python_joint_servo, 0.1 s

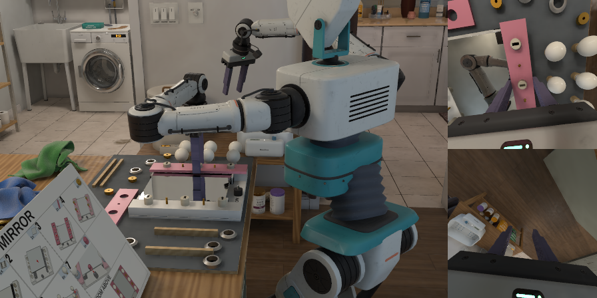R joints 117 13 -124 54 -64 71 38, 674 -153 174, 32 -2 -95, 7 100 0, 56. L joints 85 63 -80 126 92 -96 -72, 362 250 58, 0 0 -100, 70 -71 0, 57. Torso joints 291. Base. Camera -823 1097 651, 73 -59 -35, -63 -78 -2
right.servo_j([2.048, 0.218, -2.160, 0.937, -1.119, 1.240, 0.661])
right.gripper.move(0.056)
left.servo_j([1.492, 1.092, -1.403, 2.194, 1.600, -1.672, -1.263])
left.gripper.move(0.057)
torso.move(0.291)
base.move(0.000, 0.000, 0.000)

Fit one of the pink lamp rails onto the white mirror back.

left.servo_j([1.487, 1.093, -1.405, 2.195, 1.595, -1.668, -1.264])
left.gripper.move(0.049)
